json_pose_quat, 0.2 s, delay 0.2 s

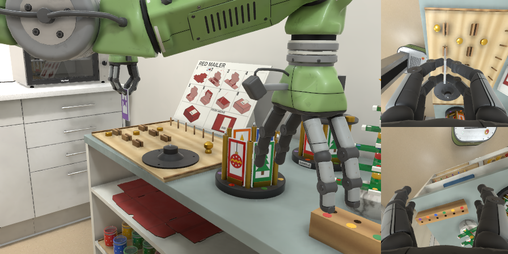R 483 -331 176, 0 0 -100, 0 100 0, 126, tips 18 -74 147, 18 74 147, -18 74 147, -18 -74 147. L 371 470 184, 0 0 -100, 96 27 0, 0, tips 18 8 146, 18 -7 146, -18 -6 146, -18 8 146. Base. Camera 198 -679 353, 33 91 -25, 94 -34 1
{"right": {"position": [0.483, -0.331, 0.176], "rotation": [0.001, 0.000, -1.000, 0.000], "gripper": 0.126, "thumb": [0.018, -0.074, 0.147], "index": [0.018, 0.074, 0.147], "middle": [-0.018, 0.074, 0.147], "ring": [-0.018, -0.074, 0.147]}, "left": {"position": [0.371, 0.470, 0.184], "rotation": [0.000, -0.603, -0.798, 0.001], "gripper": 0.000, "thumb": [0.018, 0.008, 0.146], "index": [0.018, -0.007, 0.146], "middle": [-0.018, -0.006, 0.146], "ring": [-0.018, 0.008, 0.146]}, "base": [0.000, 0.000, 0.000]}

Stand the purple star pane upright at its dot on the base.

{"right": {"position": [0.481, -0.332, 0.176], "rotation": [-0.001, 0.000, -1.000, 0.000]}, "left": {"position": [0.369, 0.469, 0.185], "rotation": [0.000, -0.603, -0.798, 0.000], "thumb": [0.018, -0.005, 0.140], "index": [0.018, 0.012, 0.136], "middle": [-0.018, 0.012, 0.136], "ring": [-0.018, -0.010, 0.137]}, "base": [0.045, 0.014, 0.002]}
